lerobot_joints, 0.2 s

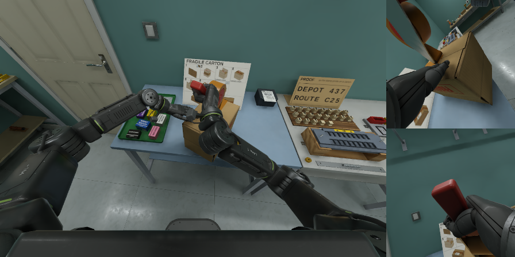R joints 33 21 -53 131 -34 -73 112, 512 -7 1250, 76 59 -27, 63 -61 48, 0, tips 11 36 101, 17 36 103, 3 38 102, -10 45 100, -25 59 92. L joints 62 33 -70 80 97 -54 -48, 555 57 1027, 4 -14 -99, -17 97 -14, 27, tips 46 -87 62, 22 -121 81, 4 -131 83, -15 -122 81, -33 -103 72. Torso joints 866. Base. Head 0 52. Camera 125 1 1530, 61 0 -79, 0 -100 0
{"right_j1.pos": 33.3, "right_j2.pos": 21.1, "right_j3.pos": -53.5, "right_j4.pos": 130.6, "right_j5.pos": -34.2, "right_j6.pos": -73.2, "right_j7.pos": 112.0, "right_grip.pos": 0, "right_thumb_x.pos": 10.8, "right_thumb_y.pos": 35.9, "right_thumb_z.pos": 101.2, "right_index_x.pos": 17.3, "right_index_y.pos": 36.2, "right_index_z.pos": 103.0, "right_middle_x.pos": 2.7, "right_middle_y.pos": 37.6, "right_middle_z.pos": 102.4, "right_ring_x.pos": -10.3, "right_ring_y.pos": 45.1, "right_ring_z.pos": 100.2, "right_little_x.pos": -25.4, "right_little_y.pos": 59.0, "right_little_z.pos": 92.4, "left_j1.pos": 61.6, "left_j2.pos": 33.5, "left_j3.pos": -70.5, "left_j4.pos": 80.5, "left_j5.pos": 97.2, "left_j6.pos": -53.9, "left_j7.pos": -47.6, "left_grip.pos": 33, "left_thumb_x.pos": 46.4, "left_thumb_y.pos": -87.1, "left_thumb_z.pos": 62.4, "left_index_x.pos": 22.0, "left_index_y.pos": -121.1, "left_index_z.pos": 80.7, "left_middle_x.pos": 3.9, "left_middle_y.pos": -131.4, "left_middle_z.pos": 82.6, "left_ring_x.pos": -15.3, "left_ring_y.pos": -122.2, "left_ring_z.pos": 81.5, "left_little_x.pos": -33.3, "left_little_y.pos": -103.2, "left_little_z.pos": 71.8, "t1.pos": 866.5, "forward.pos": 0.0, "left.pos": 0.0, "turn_left.pos": 0.0, "pan.pos": -0.1, "tilt.pos": 52.1}

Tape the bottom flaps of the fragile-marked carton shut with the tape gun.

{"right_j1.pos": 28.4, "right_j2.pos": 16.8, "right_j3.pos": -53.8, "right_j4.pos": 132.1, "right_j5.pos": -39.9, "right_j6.pos": -72.8, "right_j7.pos": 108.5, "right_grip.pos": 0, "right_thumb_x.pos": 23.7, "right_thumb_y.pos": 68.9, "right_thumb_z.pos": 79.2, "right_index_x.pos": 14.3, "right_index_y.pos": 11.7, "right_index_z.pos": 85.4, "right_middle_x.pos": 4.6, "right_middle_y.pos": 30.8, "right_middle_z.pos": 98.9, "right_ring_x.pos": -10.0, "right_ring_y.pos": 42.5, "right_ring_z.pos": 99.1, "right_little_x.pos": -25.6, "right_little_y.pos": 52.9, "right_little_z.pos": 91.5, "left_j1.pos": 62.3, "left_j2.pos": 32.4, "left_j3.pos": -71.8, "left_j4.pos": 79.1, "left_j5.pos": 96.0, "left_j6.pos": -55.0, "left_j7.pos": -46.3, "left_grip.pos": 13, "left_thumb_x.pos": 47.1, "left_thumb_y.pos": -87.8, "left_thumb_z.pos": 62.6, "left_index_x.pos": 22.0, "left_index_y.pos": -115.1, "left_index_z.pos": 86.7, "left_middle_x.pos": 0.9, "left_middle_y.pos": -119.4, "left_middle_z.pos": 93.6, "left_ring_x.pos": -15.2, "left_ring_y.pos": -117.5, "left_ring_z.pos": 86.7, "left_little_x.pos": -33.3, "left_little_y.pos": -102.9, "left_little_z.pos": 71.1, "t1.pos": 865.2, "forward.pos": 0.2, "left.pos": -0.2, "turn_left.pos": 0.0, "pan.pos": 0.1, "tilt.pos": 52.1}
